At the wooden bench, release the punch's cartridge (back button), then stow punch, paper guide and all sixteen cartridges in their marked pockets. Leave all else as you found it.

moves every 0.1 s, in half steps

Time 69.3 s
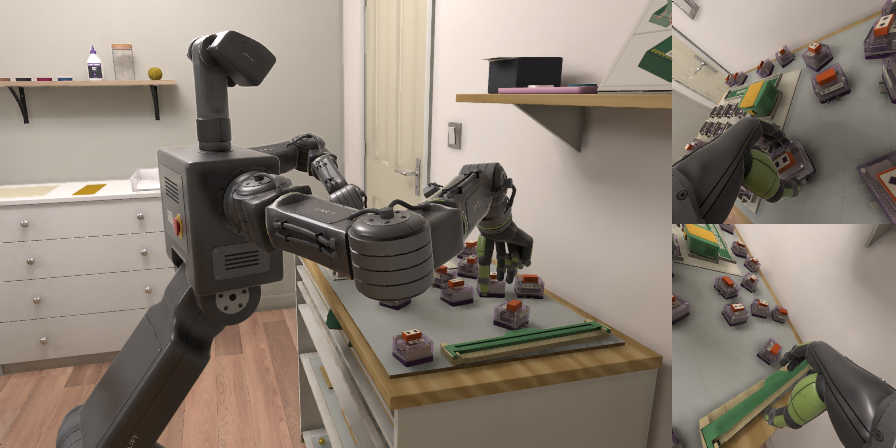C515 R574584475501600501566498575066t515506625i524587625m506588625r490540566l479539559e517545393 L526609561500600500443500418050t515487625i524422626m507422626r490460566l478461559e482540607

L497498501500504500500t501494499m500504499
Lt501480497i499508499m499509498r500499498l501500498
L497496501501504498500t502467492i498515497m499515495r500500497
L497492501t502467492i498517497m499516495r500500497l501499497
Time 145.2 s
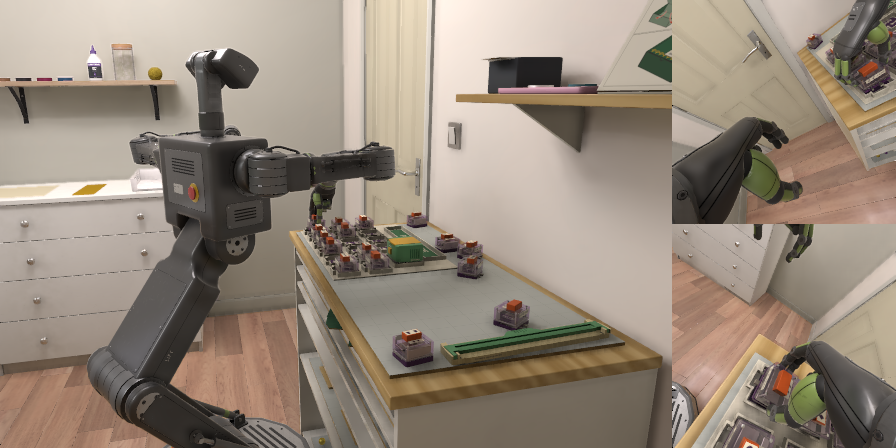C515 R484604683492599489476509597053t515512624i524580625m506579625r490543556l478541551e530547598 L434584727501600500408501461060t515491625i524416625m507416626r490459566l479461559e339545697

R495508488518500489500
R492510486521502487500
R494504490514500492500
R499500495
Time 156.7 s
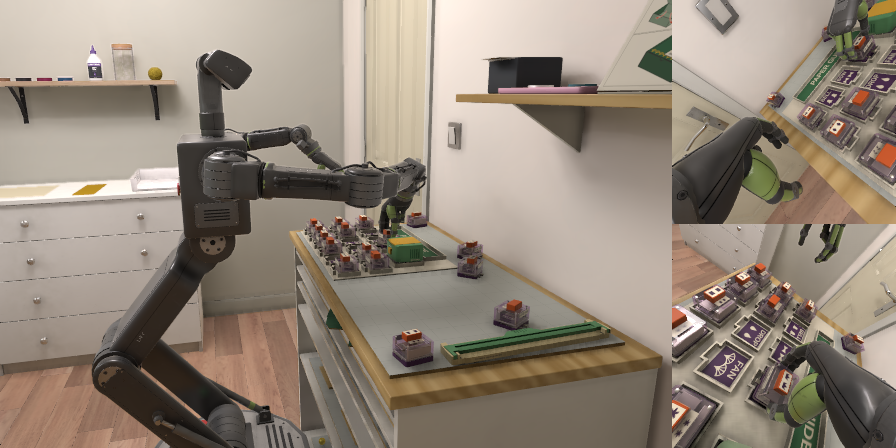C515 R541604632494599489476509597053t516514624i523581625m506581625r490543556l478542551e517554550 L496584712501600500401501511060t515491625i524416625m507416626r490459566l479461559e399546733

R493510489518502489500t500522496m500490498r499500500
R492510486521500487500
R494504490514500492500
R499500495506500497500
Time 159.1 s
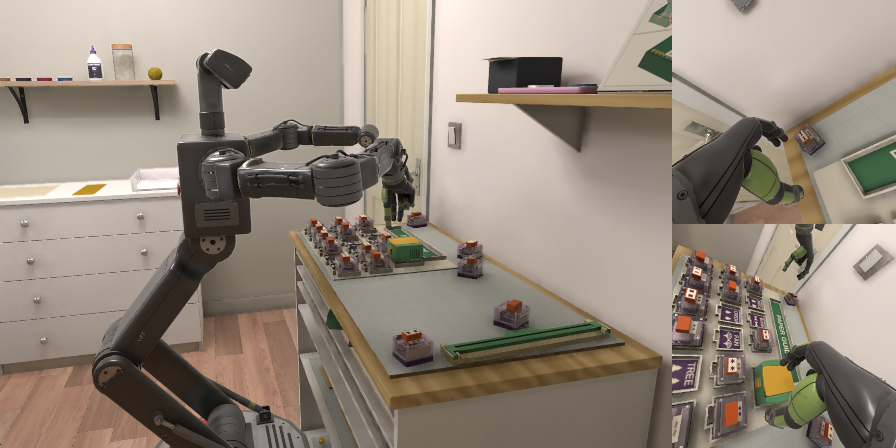C515 R539583592501600501541499591067t514506625i524588626m507588625r490541566l479539559e502542502 L558586708500600499406500465069t515495625i524412625m506411626r490459566l479461559e457537719

R497498404500536500500e443504430 L596530493501478498500
R497498397500536500500e434502430 L576540495501482498500
R496498394500536500500 L552548498502488497500
R496498394500534500500 L525544501
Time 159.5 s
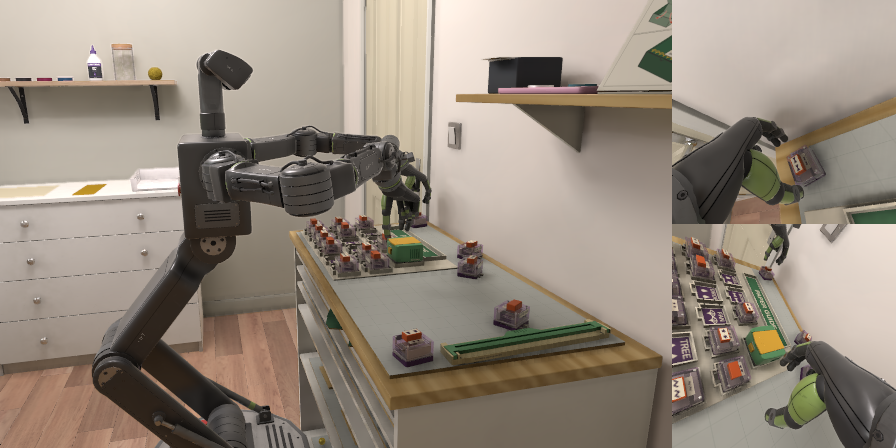C515 R539584572501600501562498579067t514506625i524588626m507588625r490541566l479539559e487543486 L572594707500600499411500455069t515495625i524412625m506411626r490459566l479461559e473542705

R496496394499532502500 L508530502501496498500
R496498394499530502500 L501514503
R498498400498528499500 L499504502
R498498411498522499500
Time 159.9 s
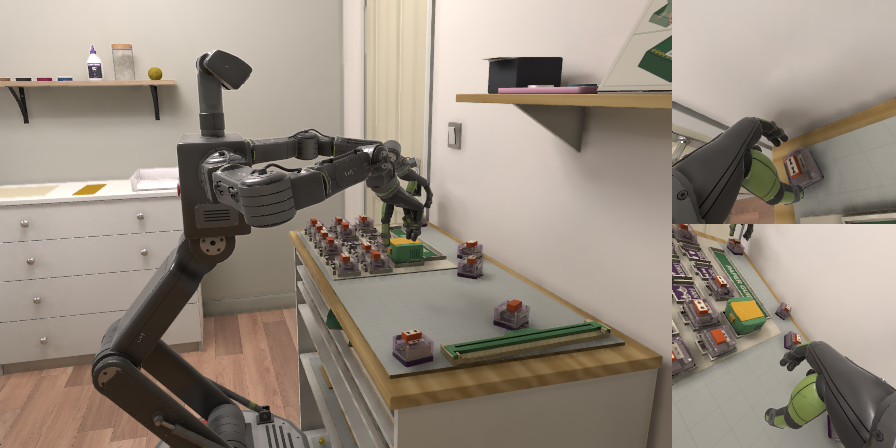C515 R539583547501600501579498561067t514506625i524588626m507588625r490541566l479539559e471545476 L573598707501600500411500453069t515495625i524412625m506411626r490459566l479461559e475544703

R499498426499516502500
R498498448499510502500
R498498471498506499500
R498498487
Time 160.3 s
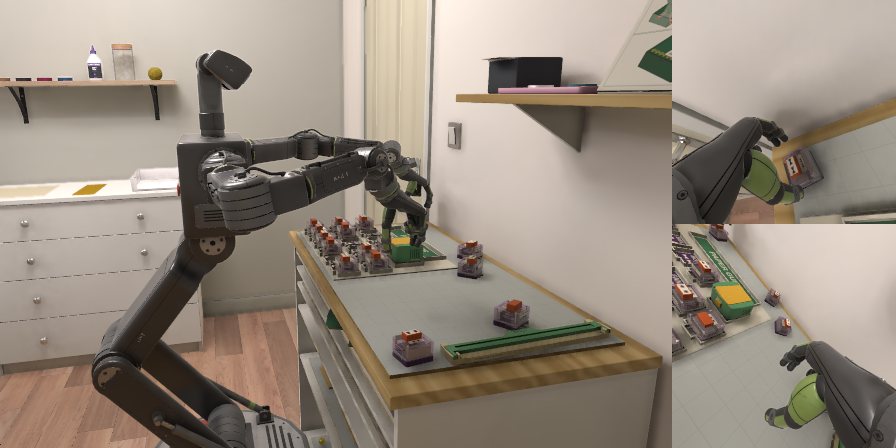C515 R539584537501600501583499555067t514506625i524588626m507588625r490541566l479539559e463546473 L573598707501600500411501453069t515495625i524412625m506411626r490459566l479461559e475544703

hold
R497496501500500500500
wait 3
R498498503
R497498505 L496496502
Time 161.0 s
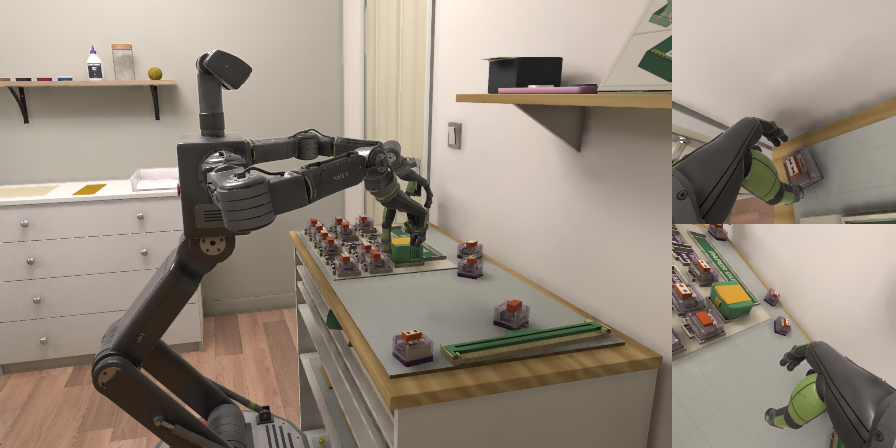C515 R539583537501600501583499555067t514506625i524588626m507588625r490541566l479539559e462546473 L573598707501600500411501454069t515495625i524412625m506411626r490459566l479461559e475544703

R497498505
hold
hold
hold
L496512502
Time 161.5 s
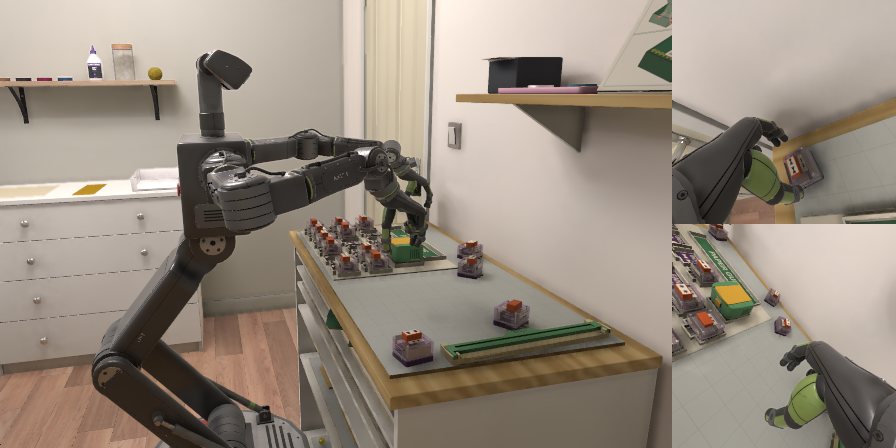C515 R539584537501600501583499555067t514506625i524588626m507588625r490541566l479539559e463546473 L573598707501600500411501454069t515495625i524412625m506411626r490459566l479461559e475544703

L496526502
L497536501
L497538501500502500500
L497532501
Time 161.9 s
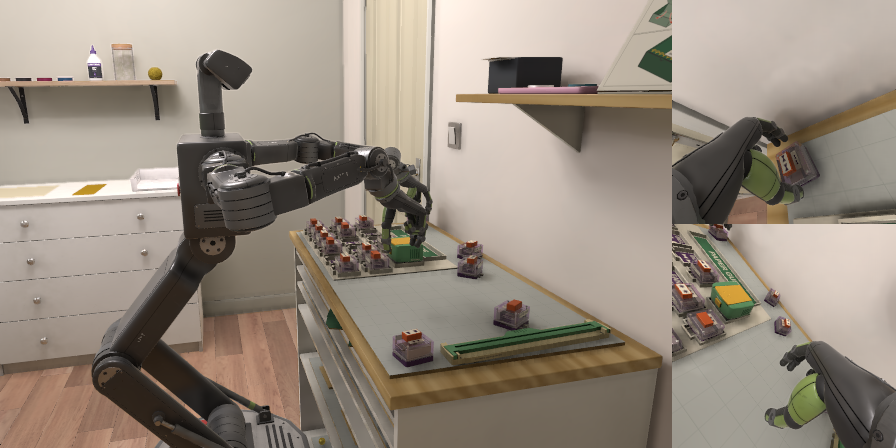C515 R539584537501600501583499555067t514506625i524588626m507588625r490541566l479539559e463546473 L573605707500600500411500454069t515495625i524412625m506411626r490459566l479461559e475548703

L496522500
hold
L497502501
hold
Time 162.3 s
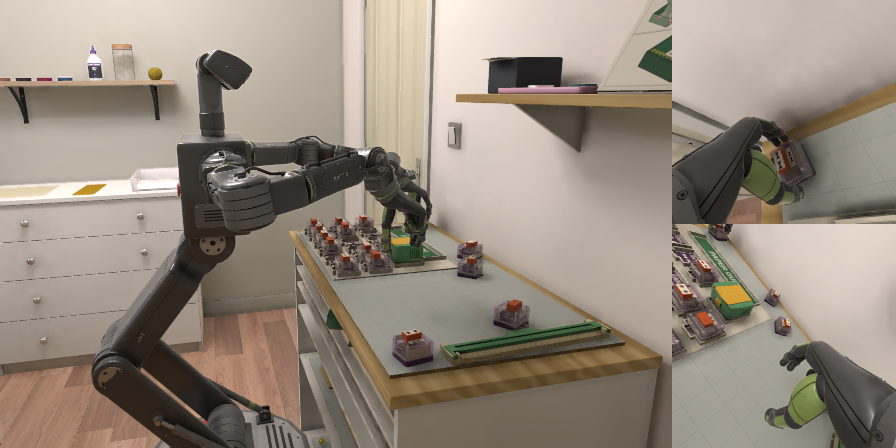C515 R539584537501600501583499555067t514506625i524588626m507588625r490541566l479539559e463546473 L573608707500600500411501454069t515495625i524412625m506411626r490459566l479461559e475549703

hold
L497498501500498500500t500495500i500506500m500506500
L497498501500496500500t500498500i500501500m500501500
Lt501486499i499506500m500507499r500500499l500500499
L497498501500496500500t500496500i500505500m500505500r500500501l500500501
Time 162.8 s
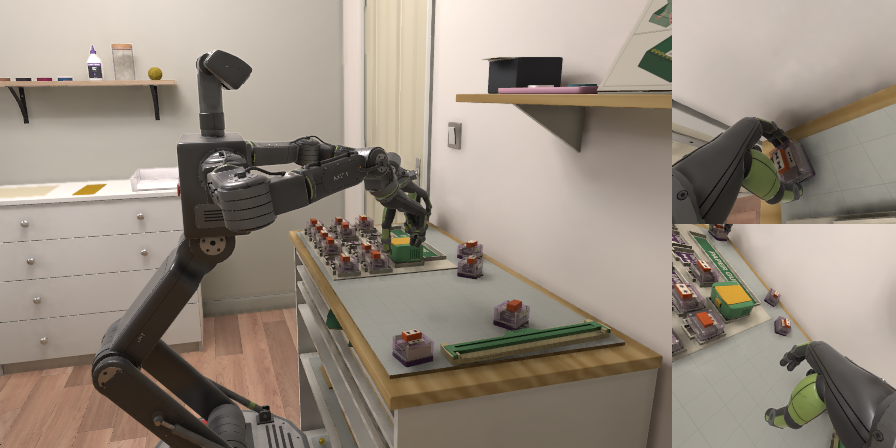C515 R539584537501600501583499555067t514506625i524588626m507588625r490541566l479539559e463546473 L573608707500600500412500453060t515490625i524415626m506415625r490459565l479461559e475549702

Lt500496500l500500501
L497496501500496500500t500494500m500503500l501500500
Lt501479497i499508499m500508498r500500497l500500498
L497492501500496500500t502466492i499515498m500515496l501500497
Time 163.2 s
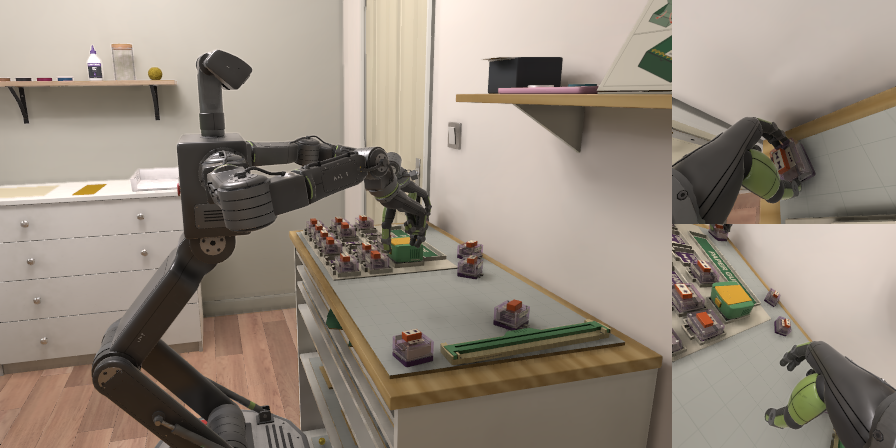C515 R539584537501600501583499555067t514506625i524588626m507588625r490541566l479539559e463546473 L573608707500600500413500451054t515487625i524418626m506418625r490459566l479461559e476549702

L497478498500494500500t503464491i499517498m500517496r500500497
L498464492500492500500i499518497m500518496r500500497l501500497
L497458477500482500500t502469492i498517497m500517496r500500497
L494458462501470503500t502473494i498515498m500514497r500500497l500500498e519470471
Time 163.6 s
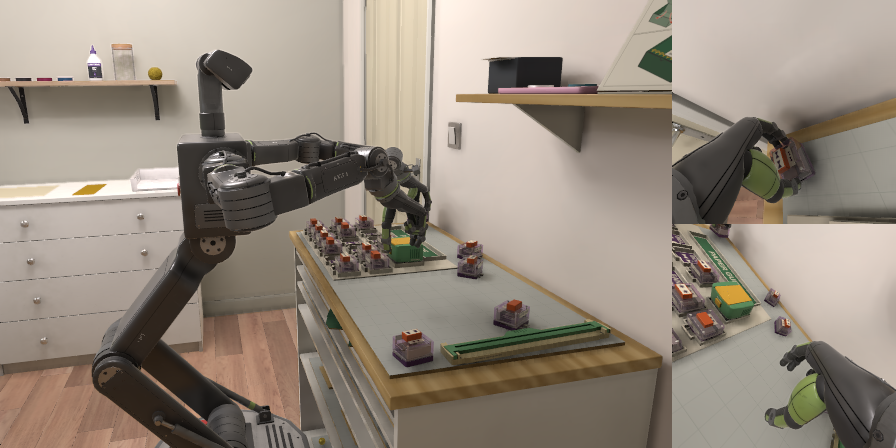C515 R539584537501600501583499555067t514506625i524588626m507588625r490541566l479539559e463546473 L573604706500600500416500446052t516485625i524419625m506418625r490460562l479461556e476546701

L491468451501464505500t502477496i499512499m499512498r500500497l500500498e523472460
L486480448501462505500t501480497i499510499m499510498l500500498e528478456
L480492447499460506500t501483497i499509499m500509498r500499497l500499498
L477492448500460504500t501484497i499508499m500508498l500499498
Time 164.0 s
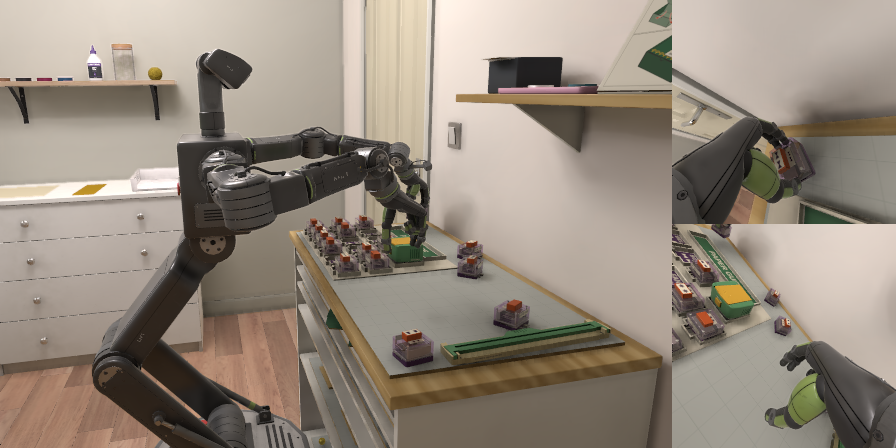C515 R539584537501600501583499555067t514506625i524588626m507588625r490541566l479539559e463545473 L570599694496600500436497423053t516486625i523418625m506418625r490460558l479460553e481541693

L473494447500460504500t501484498
L468496447499462506500t501481497i500510499m500510498r499499499l500499499
L463498444497462505500t501477496i499512499m500511498
L457498443497460505500t501475496m500512498r500499499l500499499
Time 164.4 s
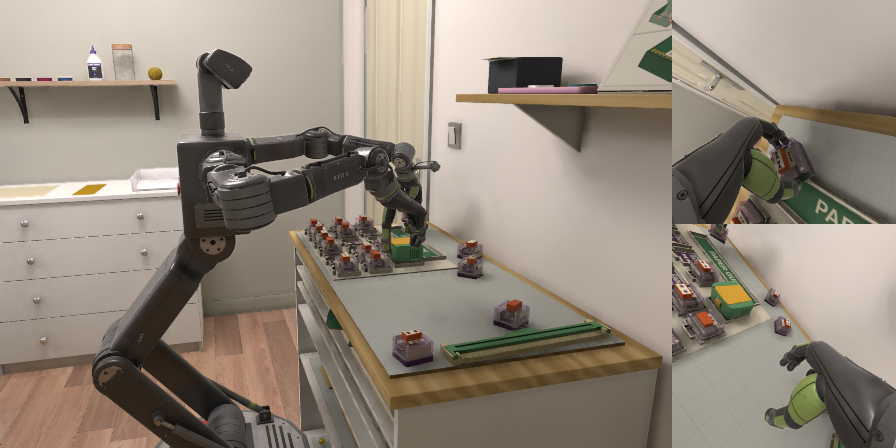C515 R539584537501600501583499555067t514506625i524588626m507588625r490541566l479539559e463545473 L565598684493600498458495409053t516486624i524419625m506418625r490458557l478459552e485541686

L452496443497462505500r500498499
L449496441497462505500t501476496
L444498440498460503500e508498477
L438500439495460504500t501478496m500511498e507500483
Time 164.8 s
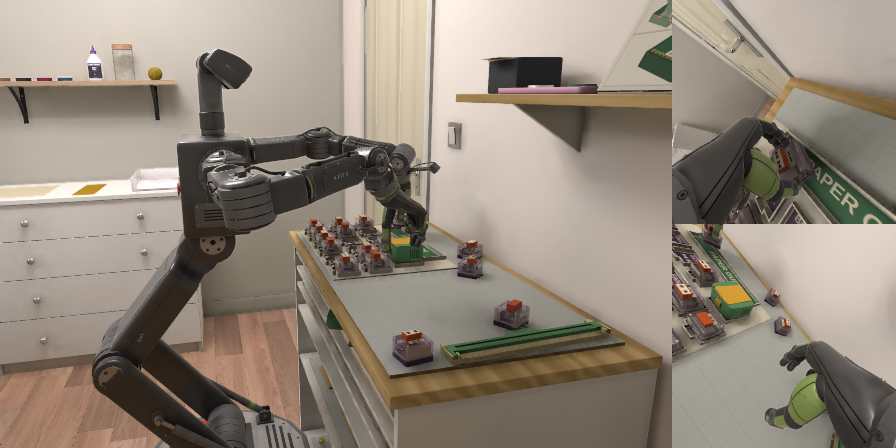C515 R539584537501600501583499555067t514506625i524588626m507588625r490541566l479539559e463545473 L554598669491599493490493401053t516486625i523419625m506418625r490457556l478459551e486541681

L435500440495462504500e504500489
L433502441495464504500e504490489
L439504449496470502500e501476491
L449506460496474502500e501480491
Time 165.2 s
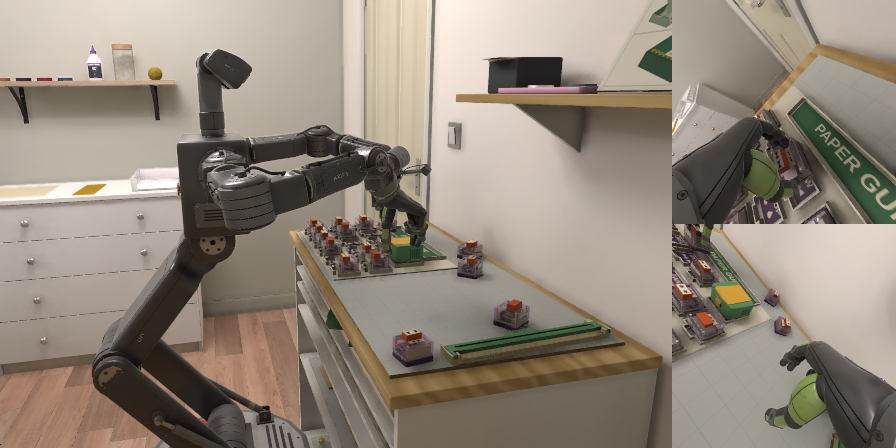C515 R539583537501600501583499555067t514506625i524588626m507588625r490541566l479539559e463545473 L541599656492599489516490402053t516486624i523419625m506418625r490457556l478459551e487538680

L464508475496482502500e501492494
L478510485496490502500e499498497
L489506496
L496500500
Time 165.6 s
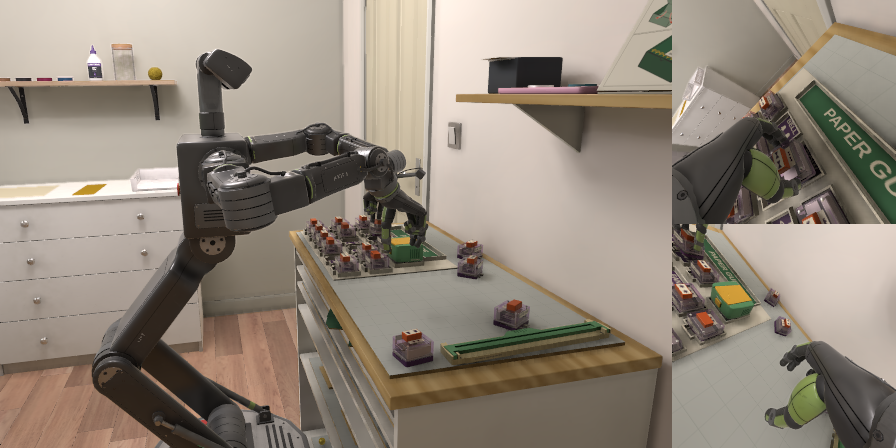C515 R539583537501600501583499555067t514506625i524588626m507588625r490541566l479539559e463546473 L536601652492599486525489404053t516486624i523419625m506418625r490457556l478459551e487537679

L497498501500500500500
hold
hold
L497504501
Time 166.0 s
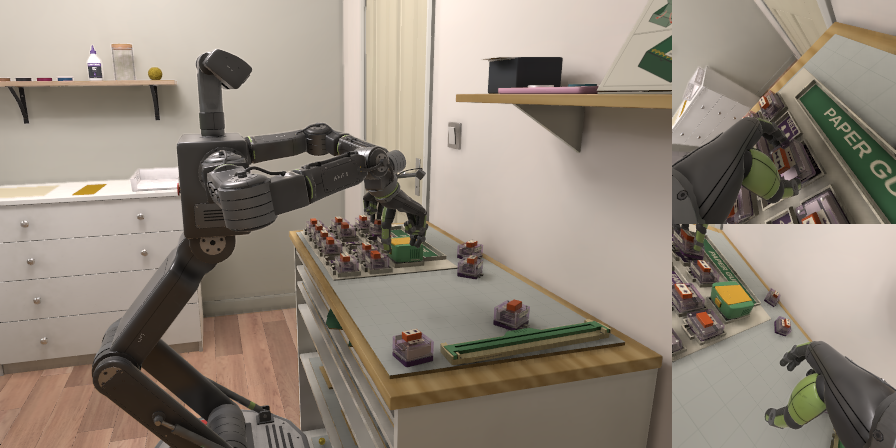C515 R539584537501600501583499555067t514506625i524588626m507588625r490541566l479539559e463546473 L536601652492599487525489404053t516486624i523419625m506418625r490457556l478459551e487537679

L497512501
L500512504
L502506508501500498500
L500504504505500496500
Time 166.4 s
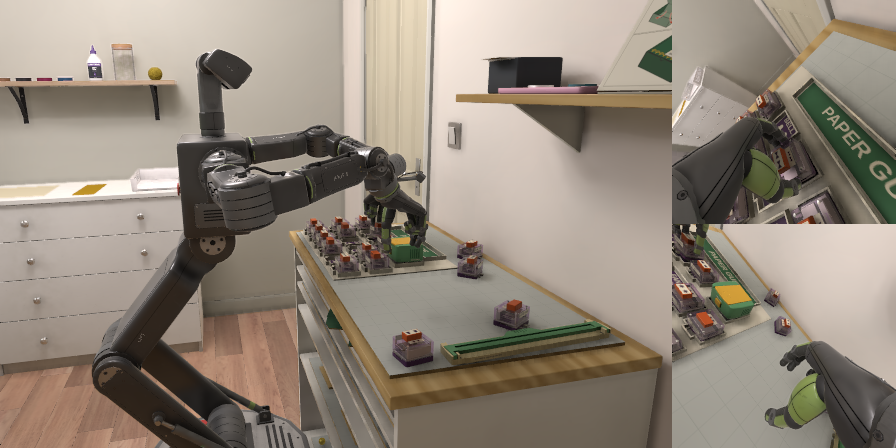C515 R539584537501600501583499555067t514506625i524588626m507588625r490541566l479539559e463546473 L536604653492599487525489404053t516486624i523419625m506418625r490457556l478459551e487539679

L495506497510500494500
L491508492518500489500t501479497i500511499
L492510491520500486500
L494506494512500491500
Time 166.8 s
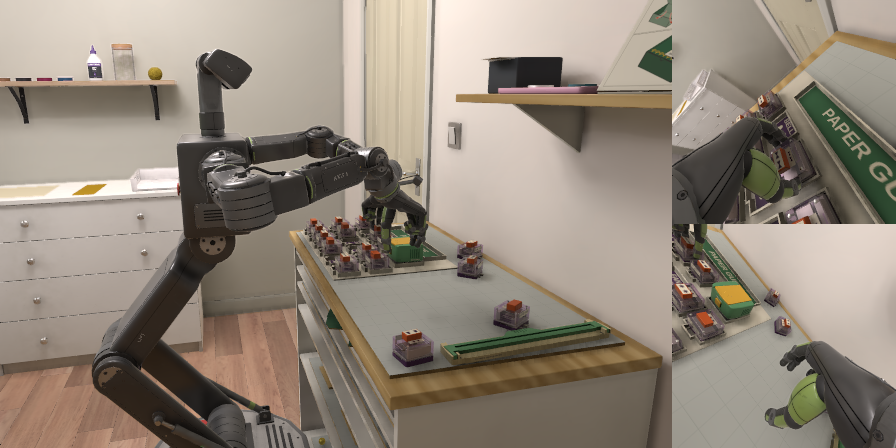C515 R539584537501600501583499555067t514506625i524588626m507588625r490541566l479539559e463546473 L535606651499600498524498403053t516486625i524419625m506418625r490457556l478459551e488539677

hold
hold
hold
L497498501500500500500t500489499i499505500m500505499
L497500501t500500499i500501500m500501500
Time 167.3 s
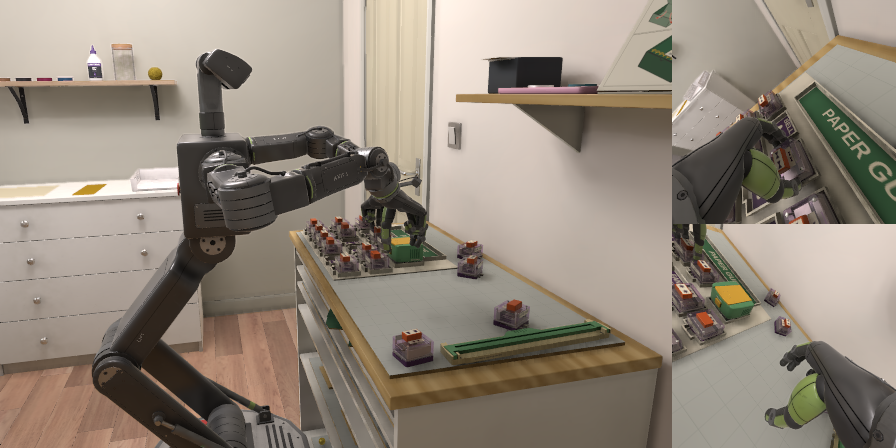C515 R539584537501600501583499555067t514506625i524588626m507588625r490541566l479539559e463546473 L535607651500600499524499403053t516487625i524419626m506418625r490457556l478459551e488539676

L497498501t500502500i500498500m500498500
L497492501t500504500i500496500m500496500
L497476501t500508500i500492500m500492500r500501502l500501501
L496458502500502500500i500494500m500494500r500504504l501503503
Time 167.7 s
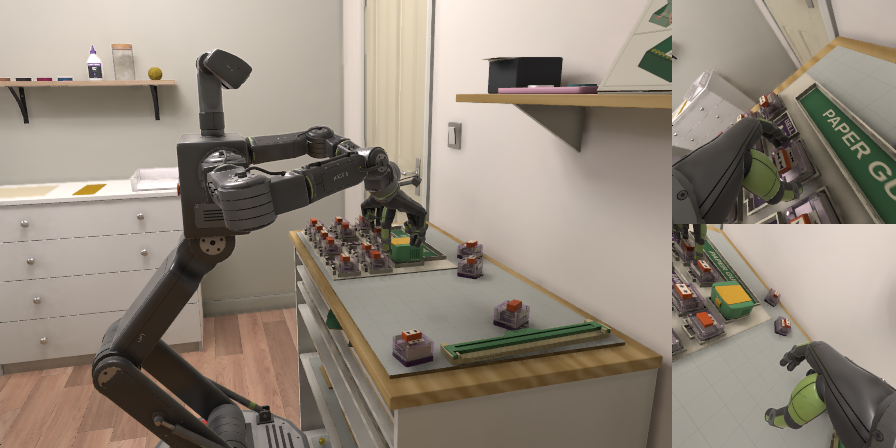C515 R539584537501600501583499555067t514506625i524588626m507588625r490541566l479539559e463546473 L535606651500600500524500403060t516490624i524415626m507415625r490457556l478459551e488538676

L498436503500510500500t500504500i500497500m500497500r500501505l501502505e493450500
L497424501500518500500r500501503e487430499
L497440501501524498500m500501500r500499504l500500502e486444504
L497472501500526500500t499499500l500500502e490474510
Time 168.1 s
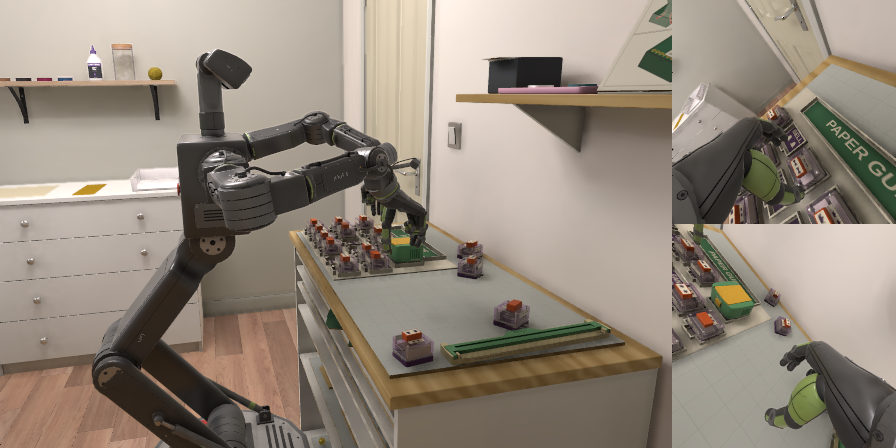C515 R539584537501600501583499555067t514506625i524588626m507588625r490541566l479539559e463546473 L535592651501600500513500401070t516496624i524411626m507411625r490459561l479461556e485527677

L498492503500522500500r500500503
L499496502500514500500l501500502
Lr500500502
L497498501r500500502l500500502
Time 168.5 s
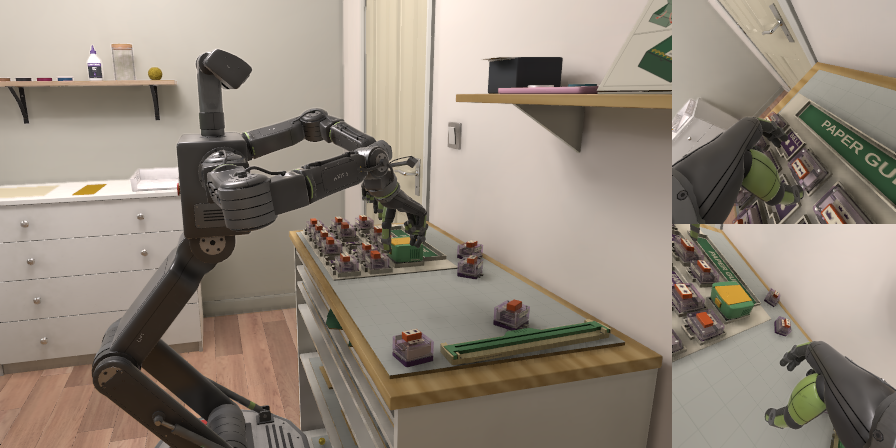C515 R539584537501600501583499555067t514506625i524588626m507588625r490541566l479539559e463546473 L535591651500600500501500400069t515495624i524411626m507411625r490459565l479461558e484525679

Lr500501501
Lr500501501
B500499499
B501493490
B502482473
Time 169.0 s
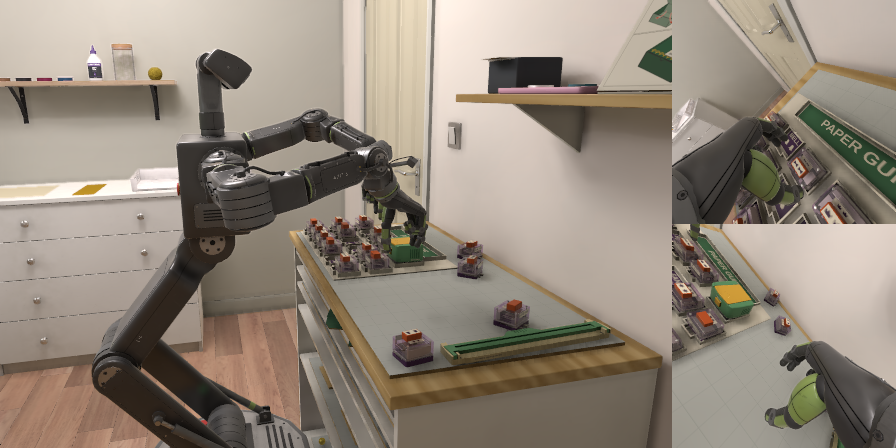C515 R538583536501600500584499555067t514506625i524588626m507588625r490541566l479539559e462546472 L536591650500600500501500400069t515495624i524411626m507411625r490460566l478461559e486525677

B502470455
B502462443
B503459438
B503461442
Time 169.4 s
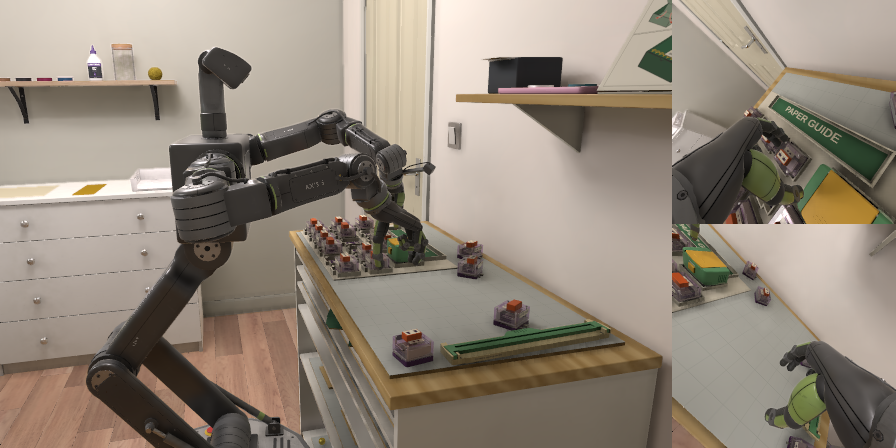C515 R531584502501600501591499541067t514506625i524588626m507588625r490541566l479539559e445546452 L547591615500600500485500401069t515495624i524411626m507411625r490460566l478461559e501525651

B502470454
B501481470
B501492486
B503492487
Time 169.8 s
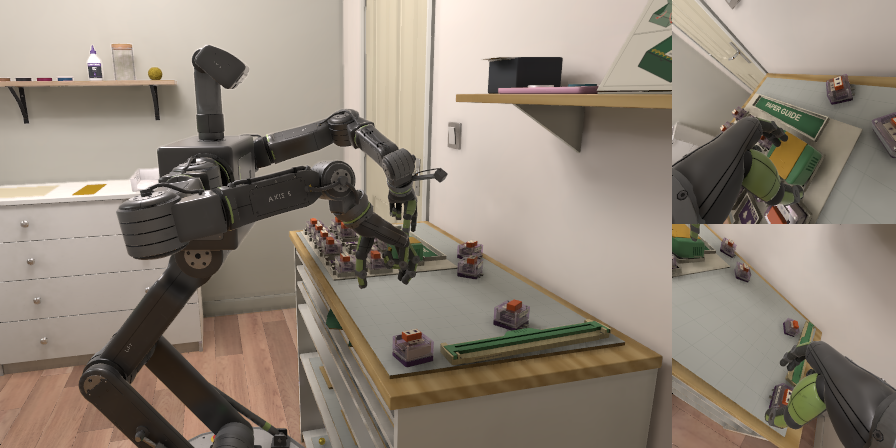C515 R524584482501600501595498532067t514506625i524588626m507588625r490541566l479539559e434545440 L550591593500600501476501403069t515495624i524411626m507411625r490460566l478461559e509525634

B506483472
B510471453
B512462441
B513460438
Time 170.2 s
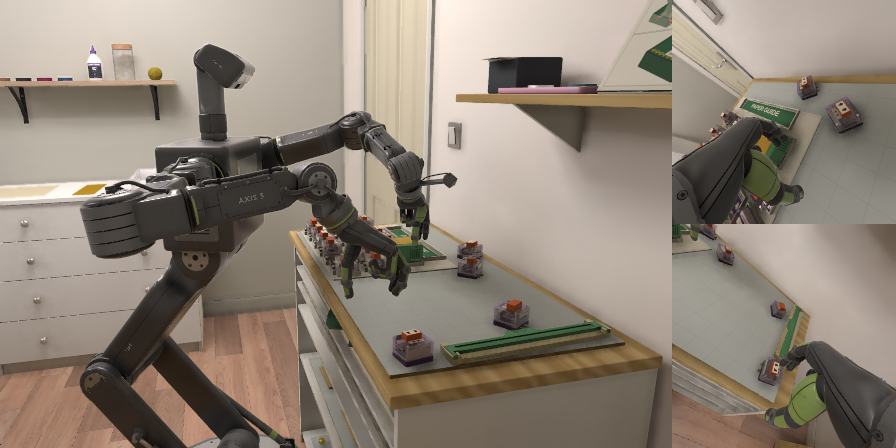C515 R517583466501600499597499522067t514506625i524588626m507588625r490541566l479539559e421546429 L554591574500600499466499406069t515495624i524411626m507411625r490460566l478461559e518525611

B512463442
B509471454
B506482471
B502494490
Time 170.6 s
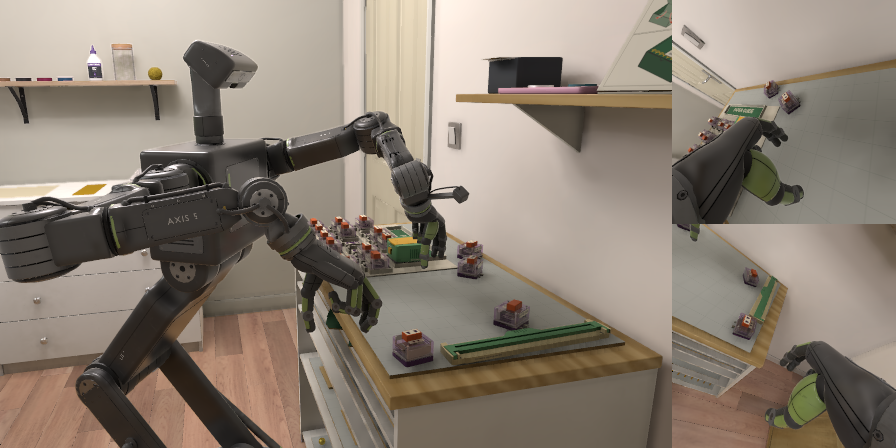C515 R501584434501600501600499506067t514506625i524588626m507588625r490541566l479539559e404546417 L555591534500600501451501413069t515495624i524411626m507411625r490460566l478461559e526525585

hold
hold
hold
hold
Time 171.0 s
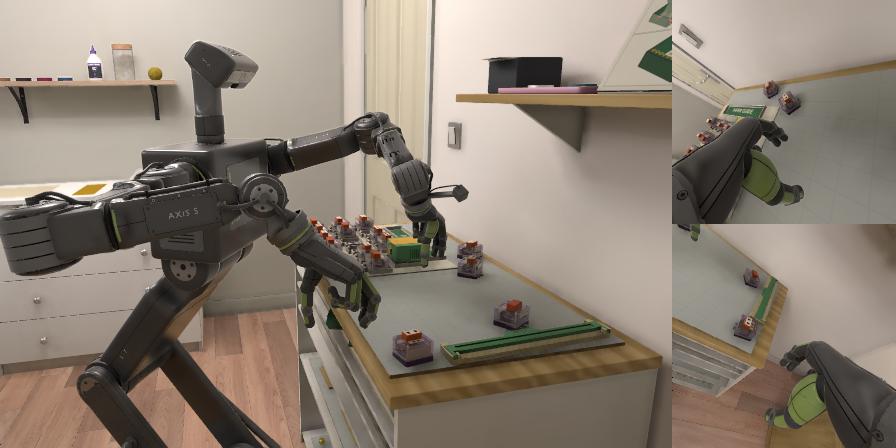C515 R502583436501600500600499506067t514506625i524588626m507588625r490541566l479539559e404546417 L556591536500600500451500413069t515495624i524411626m507411625r490460566l478461559e526525585

hold
hold
hold
hold
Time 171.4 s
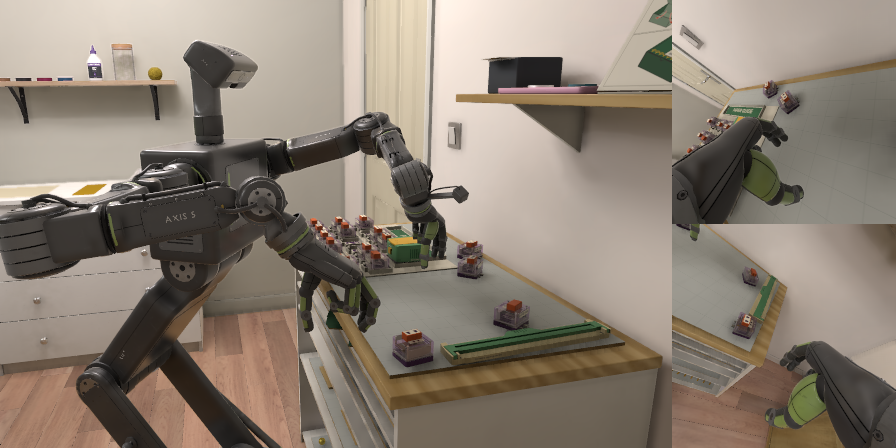C515 R501584435501600500600499506067t514506625i524588626m507588625r490541566l479539559e404546417 L556591535500600500451500413069t515495624i524411626m507411625r490460566l478461559e526525584

hold
L506498513
L519498527
L537498551
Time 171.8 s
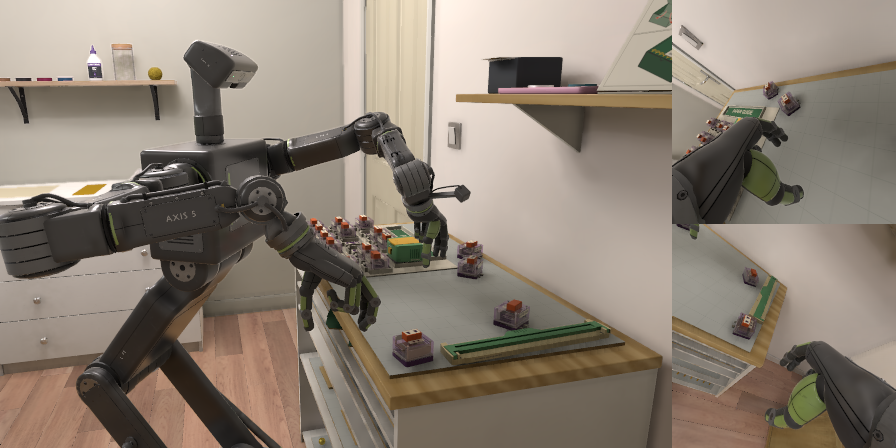C515 R501584435501600500600499506067t514506625i524588626m507588625r490541566l479539559e404546417 L558591537500600500451500413069t515495624i524411626m507411625r490460566l478461559e526525587

L551498568
L558498579
L560498580e502498552
L560500580e500500553
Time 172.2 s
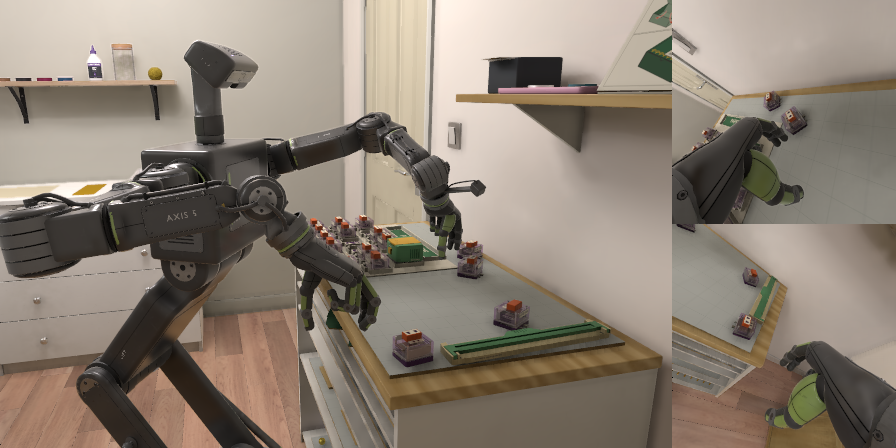C515 R502583435501600500600499506067t514506625i524588626m507588625r490541566l479539559e404545417 L570591553500600500451500413069t515495624i524411626m507411625r490460566l478461559e528526599

L558500579498502499500e500502548
L560504580
L559508578
L551518568
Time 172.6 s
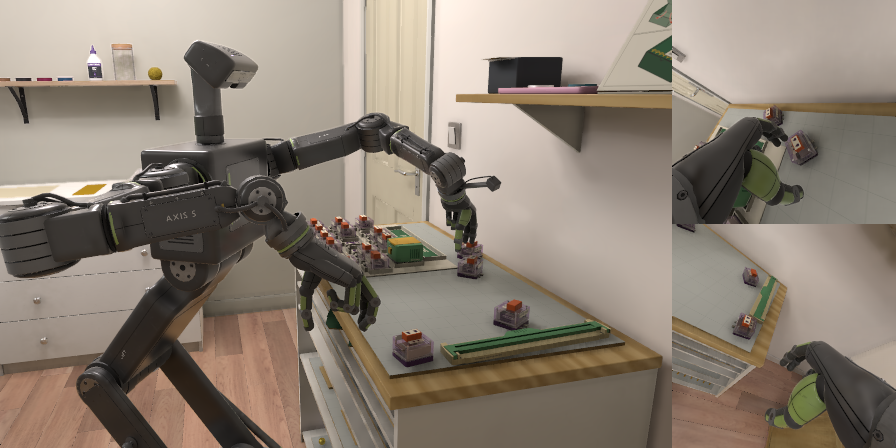C515 R501584435501600500600499506067t514506625i524588626m507588625r490541566l479539559e403546417 L583592569500600499450499413069t515495624i524411626m507411625r490460566l478461559e527527609

L538526554
L522526534
L510520515
L501510505
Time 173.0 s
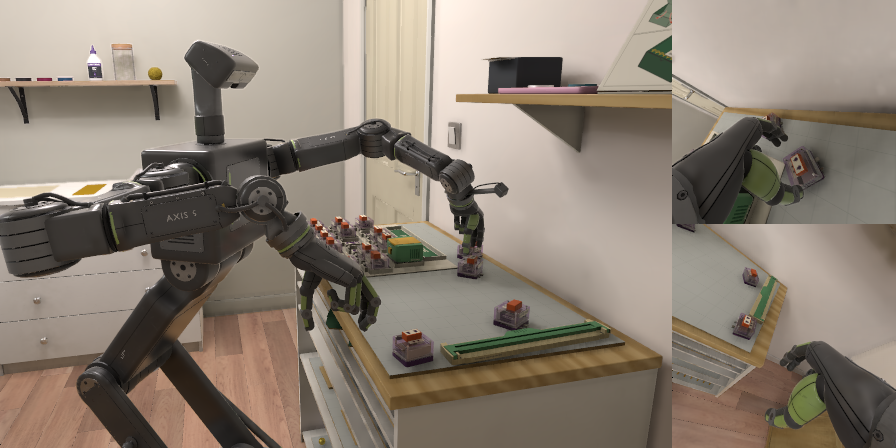C515 R501584435501600500600499506067t514506625i524588626m507588625r490541566l479539559e403546417 L589598577500600499450499413069t515495624i524411626m507411625r490460566l478461559e528531612

hold
hold
hold
L499512502
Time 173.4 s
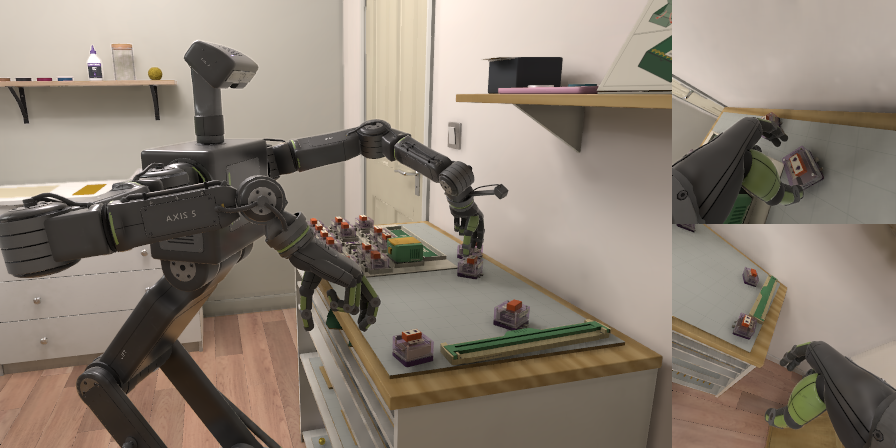C515 R501584435501600500600499506067t514506625i524588626m507588625r490541566l479539559e403546417 L589598577500600499450499413069t515495624i524411626m507411625r490460566l478461559e528531612

L499524502
L497534501e503510490
L497538501e503512490
L499532502
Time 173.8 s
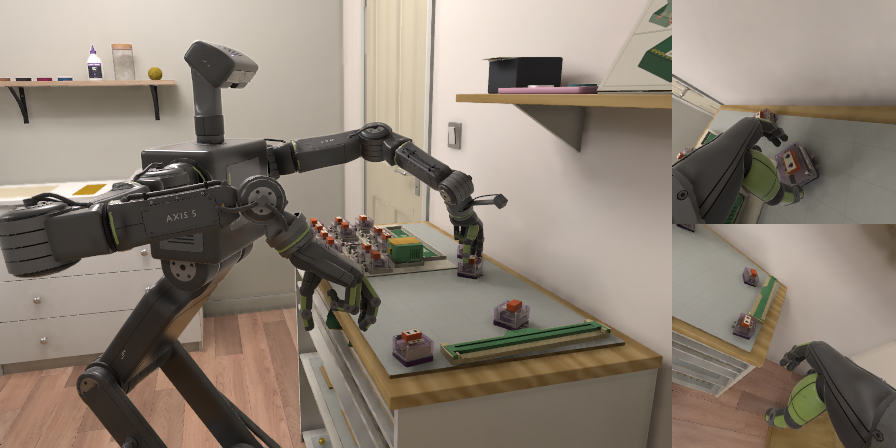C515 R501583435501600500600499506067t514506625i524588626m507588625r490541566l479539559e403546417 L589605577500600499450500413069t515495624i524411626m507411625r490460566l478461559e529534611

L499522502
hold
L498502503
hold
hold
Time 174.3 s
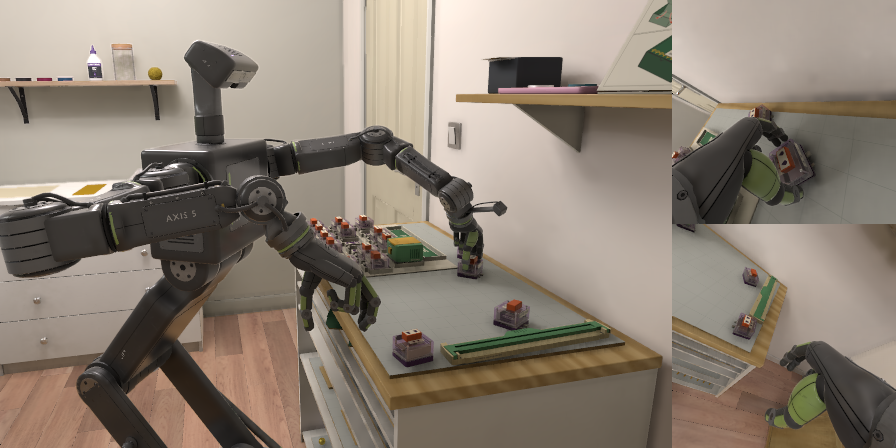C515 R501584435501600500600499506067t514506625i524588626m507588625r490541566l479539559e403546417 L589608577500600499450499413069t515495624i524411626m507411625r490460566l478461559e529536610

L499498502500502500500t500494500i500505500m500506500
L499498502500504500500t500489500i500511500m500511500
Lt500499500i500501500m500501500
L499498502500504500500t501492500i499502500m500503499r500500499l501500499
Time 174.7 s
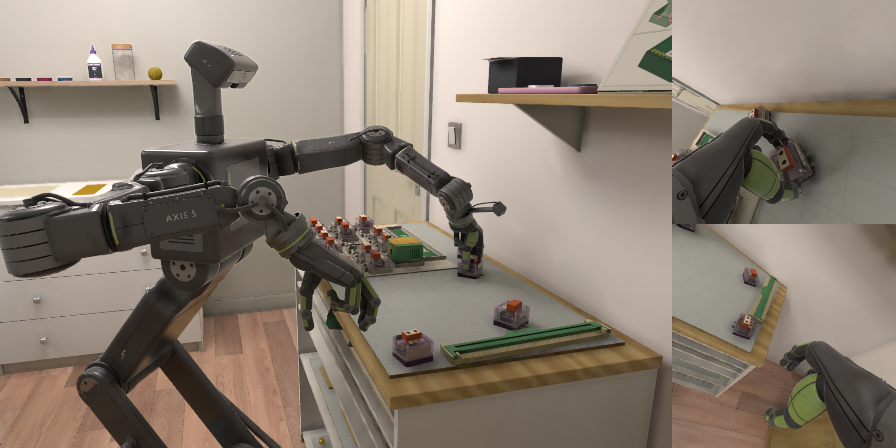C515 R501584435501600500600499506067t514506625i524588626m507588625r490541566l479539559e403546417 L589608577500600499449500414057t515490625i524418626m507418626r490460566l478461559e529536611

Lt502479497i499508499m500509498r500500497l501499498
L498498503500504500500t503464492i499517498m499517496l501500497
L498496503t502466492i499517498m499518496r500500497l501500497
L498492503500504500500t502466491i499519497m499520495r500500497
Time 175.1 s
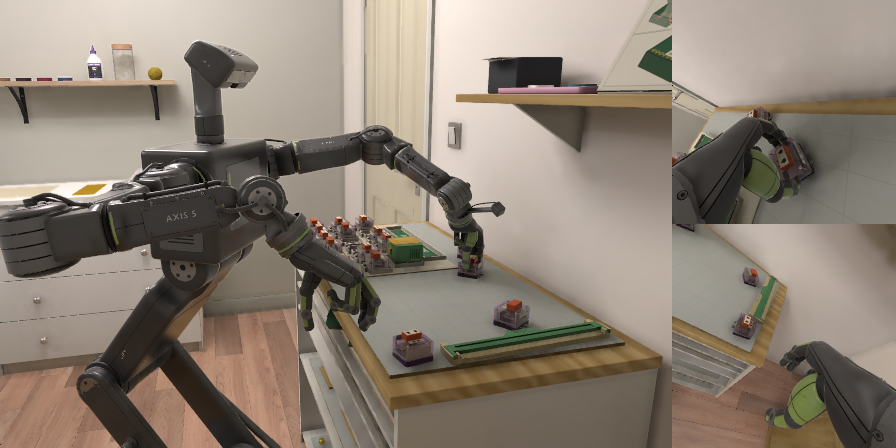C515 R501584435501600500600499506067t514506625i524588626m507588625r490541566l479539559e403546417 L589608577500600500447500415052t516485624i524418626m506419625r490460563l479461556e529535611

L496476502t502469492i499517497m500518495r500500497l500500498
L494458503498502499500t501472494i499515498m500515497r500500497l500500498
L483434506498506499500t501476495i499512498m500513497r500500497l500500498
L470414513500514500500t501479496i499510499m499511498l500499498
